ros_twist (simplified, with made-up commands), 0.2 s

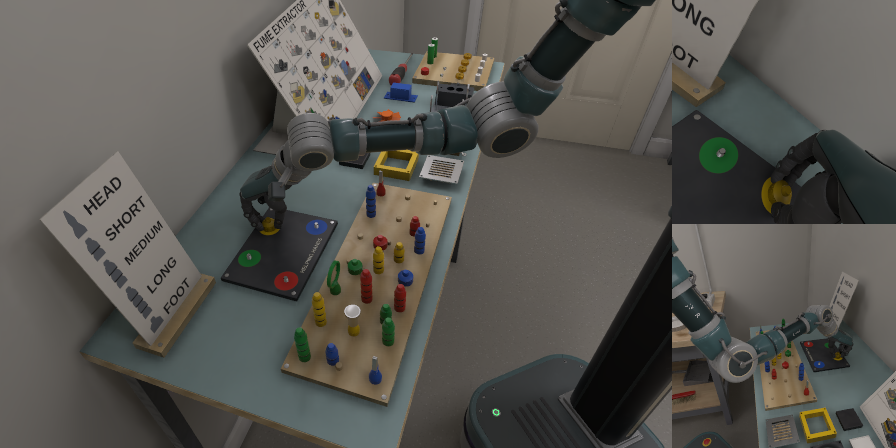R 556 -401 845, 0 0 -100, 76 -65 0, 16, tips 9 29 124, 24 58 125, 6 62 125, -10 41 57, -21 40 52. Base. Camera 639 293 1487, -22 -69 -69, -93 36 -7

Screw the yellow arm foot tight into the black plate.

twist: {linear: {x: -0.002, y: -0.003, z: 0.000}, angular: {x: -0.02, y: 0.01, z: -0.71}}
gripper: {position: 0.001}
thumb: {thumb_x: 0.000, thumb_y: 0.000, thumb_z: 0.000}
index: {index_x: 0.000, index_y: 0.000, index_z: 0.000}
middle: {middle_x: 0.000, middle_y: 0.000, middle_z: 0.000}
ring: {ring_x: 0.000, ring_y: 0.000, ring_z: 0.000}
little: {little_x: -0.002, little_y: 0.005, little_z: -0.004}
cmd_vel: {linear: {x: 0.000, y: 0.000}, angular: {z: 0.00}}
